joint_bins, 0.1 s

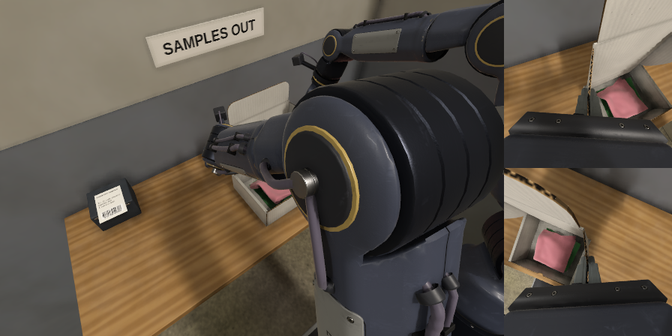R joints -25 38 -37 75 13 57 -39, 604 -210 211, 26 14 -96, 47 -88 0, 2. L joints -46 41 -44 97 54 23 -63, 600 58 193, 58 -31 -76, -47 -88 0, 2. Torso joints 517. Base. Camera 170 258 650, 59 -36 -73, -57 -82 -5

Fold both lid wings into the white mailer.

119 129 120 132 127 123 150 1 109 140 110 129 129 126 155 0 128 128 128 128
